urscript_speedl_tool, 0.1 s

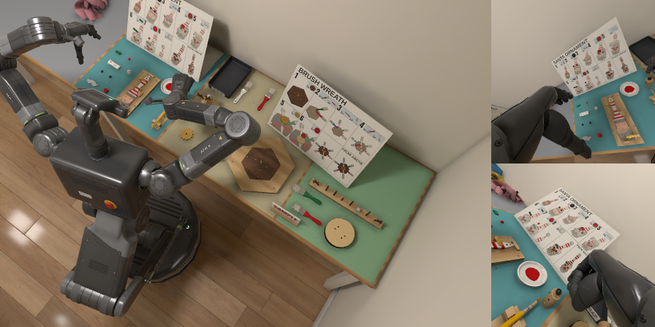R -265 1323 879, 4 90 43, 7 -43 90, 0, tips 25 47 83, 17 54 126, 6 43 79, -10 40 67, -22 38 65. L -563 1098 889, 0 100 0, -34 0 -94, 96, tips 15 12 123, 21 -106 124, 4 -106 125, -13 -107 122, -28 -104 102. Base. Camera 1419, 0 93 38, 100 0 0

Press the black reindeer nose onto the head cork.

speedl(in_tool([-0.001, -0.004, 0.010, 0.00, 0.00, 0.00]), a=5) # right
rq_move(255) # right
set_thumb([-0.008, -0.006, -0.011]) # right
set_index([0.003, -0.027, -0.010]) # right
set_middle([0.003, 0.002, -0.022]) # right
set_ring([0.000, 0.000, 0.000]) # right
set_little([-0.001, 0.006, -0.016]) # right
speedl(in_tool([0.000, 0.000, 0.000, 0.00, 0.00, 0.00]), a=5) # left
rq_move(0) # left
set_thumb([0.000, 0.000, 0.000]) # left
set_index([0.000, 0.000, 0.000]) # left
set_middle([0.000, 0.000, 0.000]) # left
set_ring([0.000, 0.000, 0.000]) # left
set_little([0.000, 0.000, 0.000]) # left
set_base([0.000, 0.000, 0.00])
